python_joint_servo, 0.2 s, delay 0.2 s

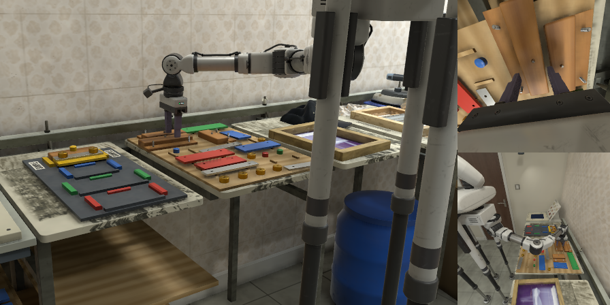R joints 28 81 -91 79 81 -87 -37, 827 122 47, 1 1 -100, 100 -4 1, 54. Torso joints 668. Base. Camera -613 927 478, 78 -56 -29, -58 -82 3
arm.servo_j([0.491, 1.413, -1.582, 1.371, 1.417, -1.515, -0.651])
arm.gripper.move(0.054)
torso.move(0.668)
base.move(0.000, 0.000, 0.000)

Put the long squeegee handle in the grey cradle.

arm.servo_j([0.491, 1.402, -1.585, 1.362, 1.415, -1.511, -0.660])
